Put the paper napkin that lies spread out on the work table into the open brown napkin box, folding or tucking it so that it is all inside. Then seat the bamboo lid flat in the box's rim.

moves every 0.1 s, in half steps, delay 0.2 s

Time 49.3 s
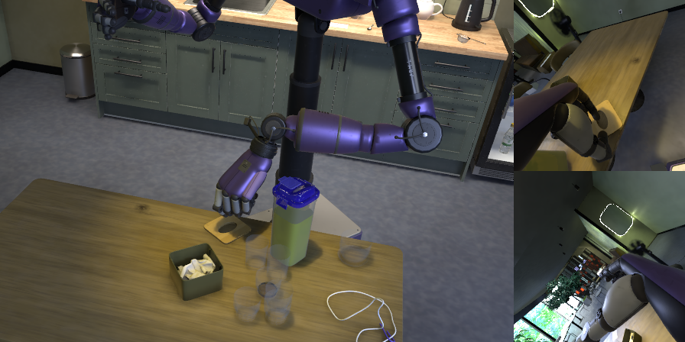C534 R410643690569494428428494431168t526481716i537682718m507683719r478684713l451681680e448707857 L499794630508598516572483567019t529451696i529386698m511424630r482430616l463431604e643705630

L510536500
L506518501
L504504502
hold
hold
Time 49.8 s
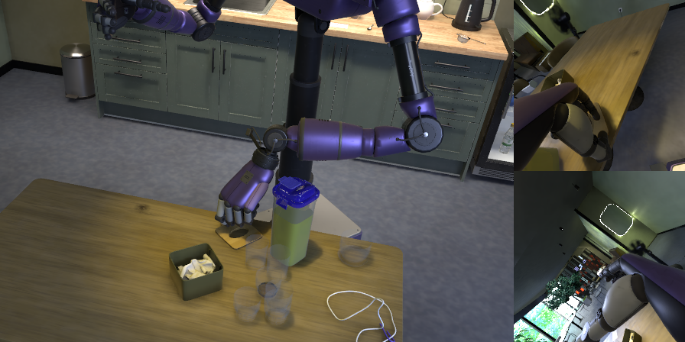C534 R410643690569494428428494431168t526481716i537682718m507683719r478684713l451681680e447707857 L500802630507598516572484568019t529451696i529386698m511424630r482430616l463431604e644706632

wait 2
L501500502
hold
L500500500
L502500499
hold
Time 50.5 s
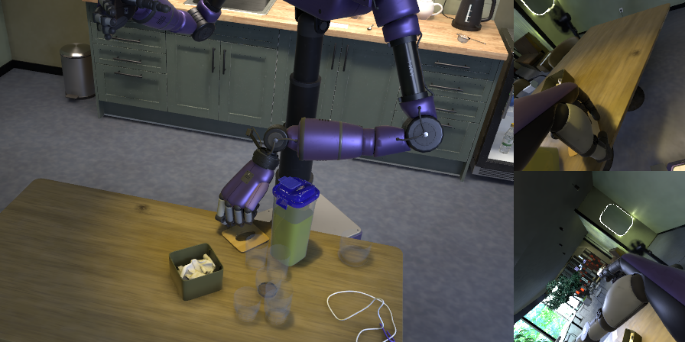C534 R410643690569494428428494431168t526481716i537682718m507683719r478684713l451681680e448707857 L501802630507598516572484568019t529451696i529386698m511424630r482430616l463431604e644706633

hold
L500496503498492501500t499504500i499496500
L497492502498482504500
L495488504498476504500e472526532
L492486503497472502500t500501500i500499500e464530536
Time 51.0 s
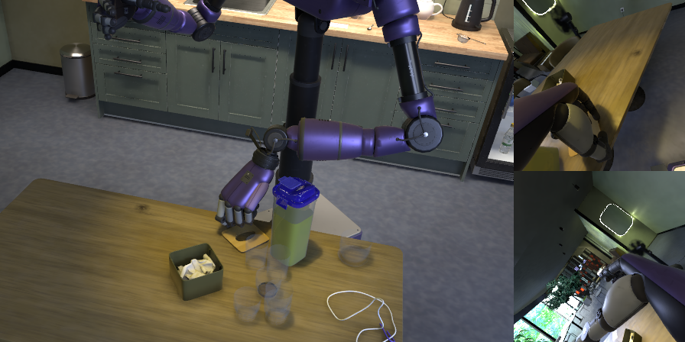C534 R410643690569494428428494431168t526481716i537682718m507683719r478684713l451681680e448707857 L500802629505599516569485571023t529453696i529383698m511424630r482430616l463431604e645708636

L492488503497472502500
L494490505497472502500
L494490505497472502500
L492488503496472501500
L492488503497472500500
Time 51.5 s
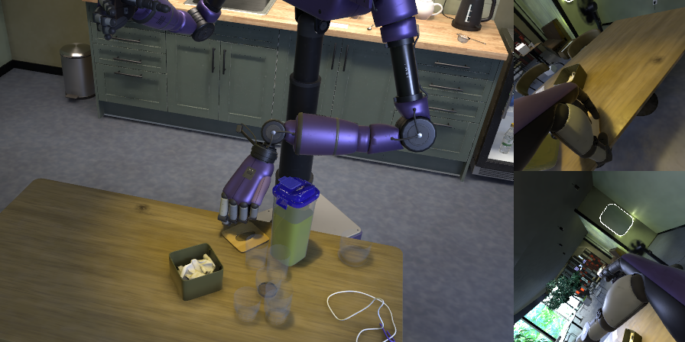C534 R410643690569493428428494431168t526481716i537682718m507683719r478684713l451681680e447707857 L498799630497599515548488587026t528455696i529381698m511424630r482430616l463431604e642714648

L491488505498472501500
L494490505497474502500
L495492504496474501500e447520536
L497494502496472501500e446520535
L499496498497472502500
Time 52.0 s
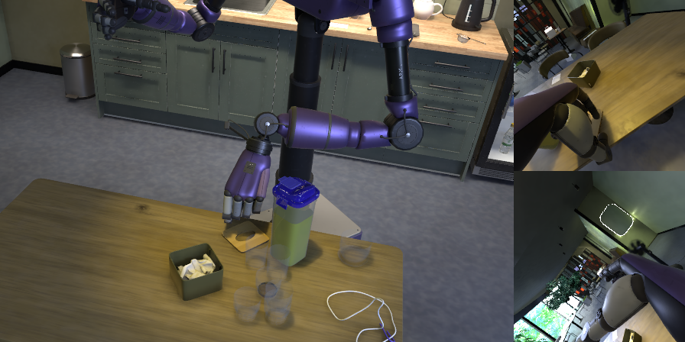C534 R410643690569494428428494431168t526481716i537682718m507683719r478684713l451681680e448707857 L495796630490599512523490597026t528455696i529381698m511424630r482430616l463431604e635720662

L505500496497472502500
L508500494496472501500
L509502493496472501500
L508504494496472501500e449512522
L509506493496472501500e449508499
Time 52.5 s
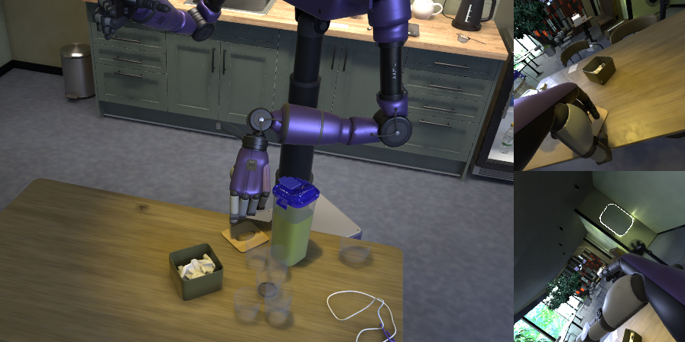C534 R410643690569494428428494431168t526481716i537682718m507683719r478684713l451681680e447707857 L495795628485599506495493600026t528455696i529381698m511424630r482430616l463431604e629723674

L508504491496472501500e450504481
L508504491497472500500e449504471
L508502491498472501500e448504472
L508502491498474501500e447506491
L508504491498474501500e446506509
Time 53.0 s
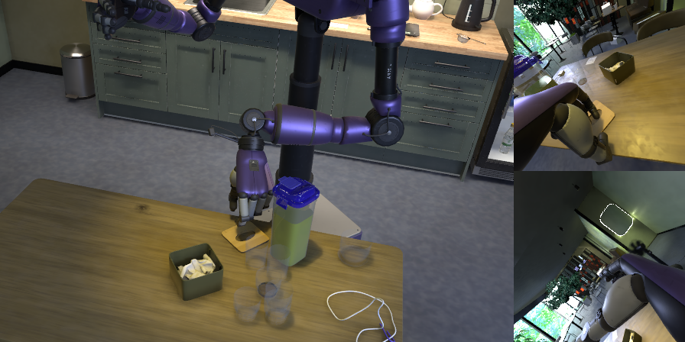C534 R410643690569494428428494431168t526481716i537682718m507683719r478684713l451681680e447707857 L497797625482598498468496595026t528455696i529381698m511424630r482430616l463431604e623724672

L507506492500476500500
L508508491499480498500
L508512491497484500500
L511516491498484501500
L511516494498486501500
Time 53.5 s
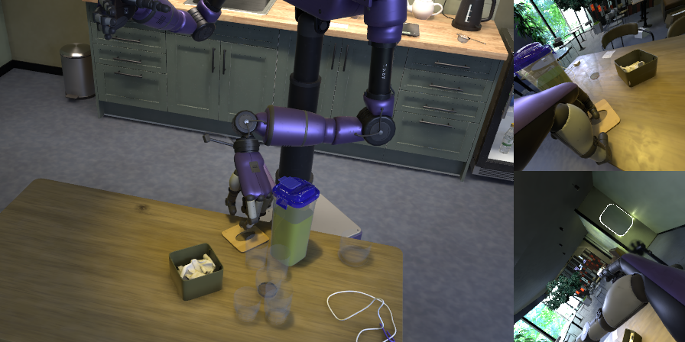C534 R409643690569494428428494431168t526481716i537682718m507683719r478684713l451681680e448707857 L499799622481598493447496585026t528455696i529381698m511424630r482430616l463431604e617725677

L511510494497488500500
L506506498
L503500500500498500500
hold
hold
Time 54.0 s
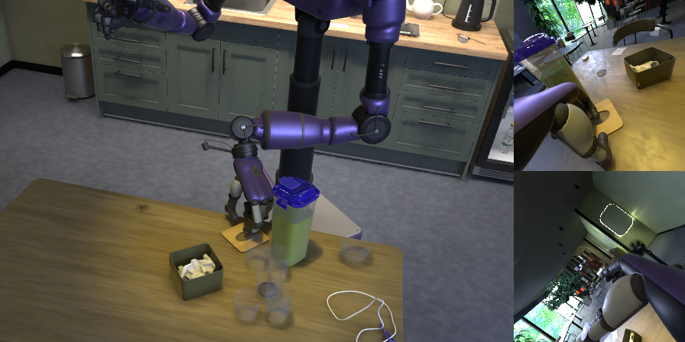C534 R410643690569494428428494431168t526481716i537682718m507683719r478684713l451681680e448707857 L501802620481598490439497579026t528455696i529381698m511424630r482430616l463431604e615726680

L501500502
L498504501
L496506501
L494506499
L497508500
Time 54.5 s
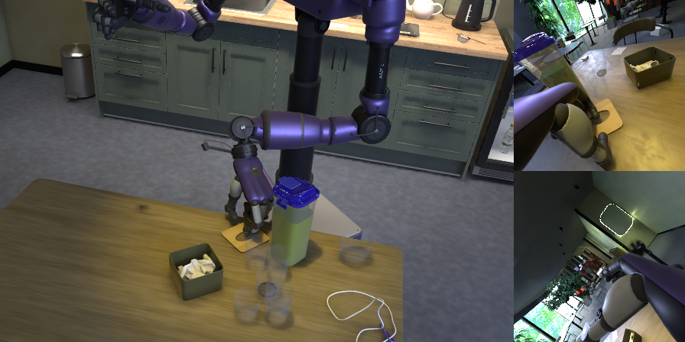C534 R410643690569494428428494431168t526481716i537682718m507683719r478684713l451681680e448707857 L501803620481598490439496579026t528455696i529381698m511424630r482430616l463431604e614726680

L500508500
L503506500
L503506500500500500500
hold
L501502502
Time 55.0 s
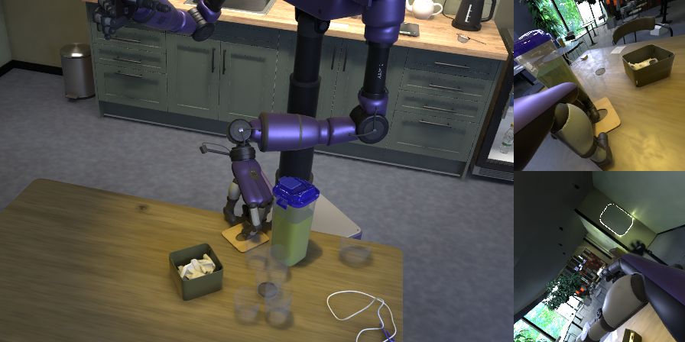C534 R410643690569494428428494431168t526481716i537682718m507683719r478684713l451681680e448707857 L500805620482598490439497579026t528455696i529381698m511424630r482430616l463431604e613726680

L501502502
L501504502
hold
L503500500
L503500500
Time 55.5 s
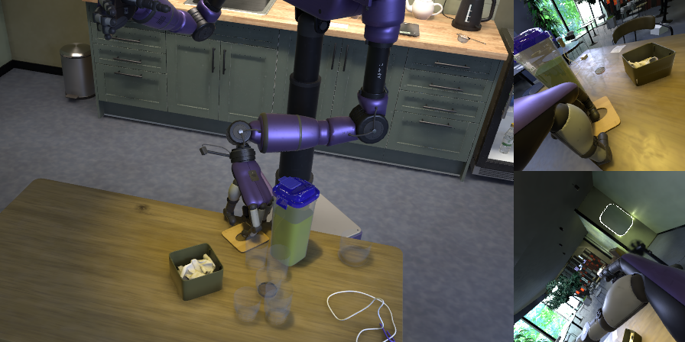C534 R410643690569494428428494431168t526481716i537682718m507683719r478684713l451681680e448707857 L500807620482598490439497579026t528455696i529381698m511424630r482430616l463431604e613726681

L503502500
hold
L501504502
hold
R504498502 L501498502
Li499498501
hold
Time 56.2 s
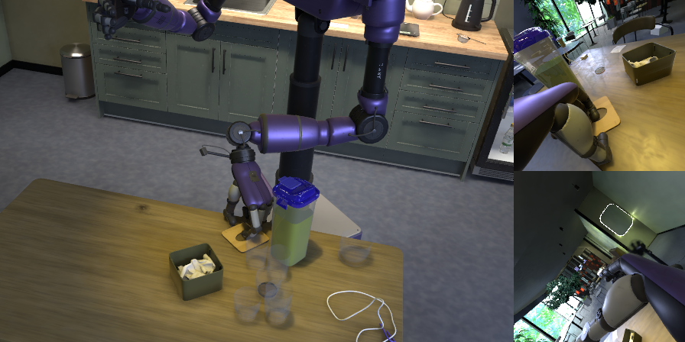C534 R410643690569494428428494431168t526481716i537682718m507683719r478684713l451681680e448707857 L500807620482598490439497579025t528455696i529382697m511424630r482430616l463431604e613726681

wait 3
Lt500497500i500503500
Lt501496500i501505500
hold
L501500502t501494500i501505500
Li500505500
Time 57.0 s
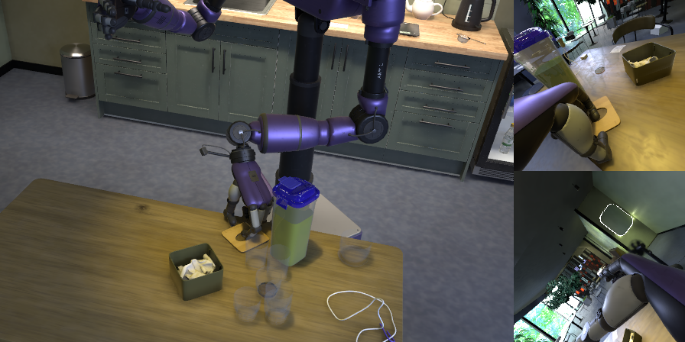C534 R410643690569494428428494431168t526481716i537682718m507683719r478684713l451681680e448707857 L500807620482598490439497579020t529451696i530385698m511424630r482430616l463431604e613726681

Lt500496500i500505500
Lt500499499i500502499r500500499
Lt500498498i500503498m500500497r500500497l500500498
Lt500496499i500504499m500500495r500500495l500500497
Lm500500495l501500497
Lm500500497r500499497l501499497
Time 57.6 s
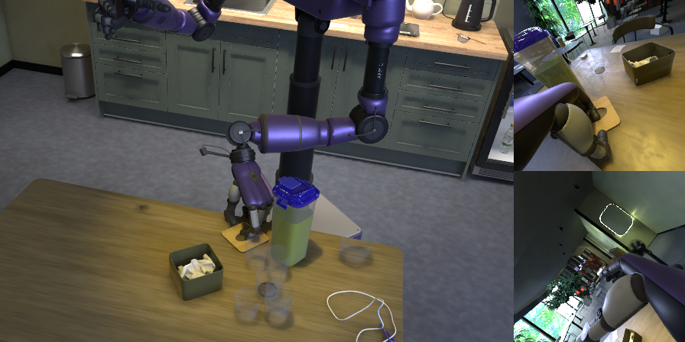C534 R410643690569494428428494431168t526481716i537682718m507683719r478684713l451681680e448707857 L500807620482598490439497579016t529448695i530388697m511424627r483430613l462431602e613726681

Lm500500498r500499497
Li501504498m500500498
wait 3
Lt501494498i501506498m500500498r500499498l500500499
hold
Lt501493498i501507498m500500498r500499498l501500498
hold
